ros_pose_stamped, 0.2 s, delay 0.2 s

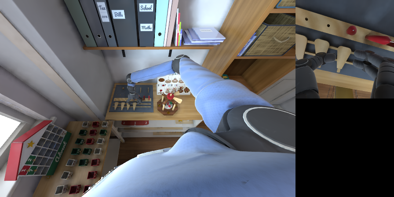R 766 -145 39, 0 0 -100, -20 -98 0, 47, tips 0 -35 159, 15 34 160, -15 34 161. Base. Head -23 53. Camera 127 -35 979, 55 -23 -80, -39 -92 0
pose: {position: {x: 0.7656, y: -0.1446, z: 0.0394}, orientation: {x: 0.995, y: -0.103, z: 0.002, w: 0.002}}
gripper: {position: 0.0466}
thumb: {thumb_x: 0.0000, thumb_y: -0.0353, thumb_z: 0.1586}
index: {index_x: 0.0152, index_y: 0.0338, index_z: 0.1601}
middle: {middle_x: -0.0152, middle_y: 0.0339, middle_z: 0.1605}
base: {forward: 0.0000, left: 0.0000, turn_left: 0.000}
head: {pan: -0.403, tilt: 0.926}

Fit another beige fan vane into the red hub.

pose: {position: {x: 0.7658, y: -0.1451, z: 0.0219}, orientation: {x: 0.995, y: -0.103, z: 0.003, w: -0.003}}
gripper: {position: 0.0469}
thumb: {thumb_x: 0.0000, thumb_y: -0.0356, thumb_z: 0.1584}
index: {index_x: 0.0152, index_y: 0.0339, index_z: 0.1601}
head: {pan: -0.401, tilt: 0.925}
